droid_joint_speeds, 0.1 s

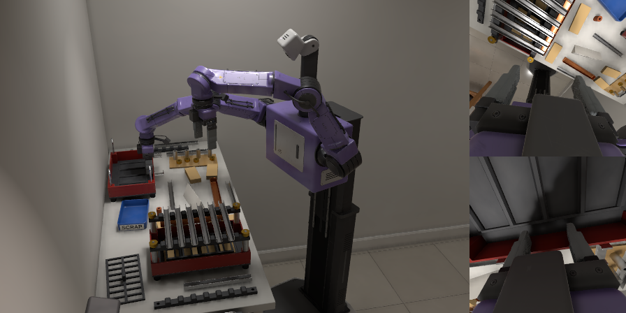R joints 116 -2 -48 78 71 -70 -18, 542 -497 942, 2 -1 -100, -32 -95 0, 65. L joints 156 -6 34 64 29 -113 71, 500 14 1279, -1 1 -100, 0 -100 -1, 94. Torso joints 780. Base. Camera 1119 1343 1975, -43 -78 -46, -87 49 -1

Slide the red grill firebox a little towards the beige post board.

[-0.03, 0.03, 0.00, -0.05, 0.00, -0.01, 0.02, 0.31, 0.00, 0.00, 0.00, 0.00, 0.00, 0.00, 0.00, 0.00, 0.001, 0.000, 0.000, 0.00]
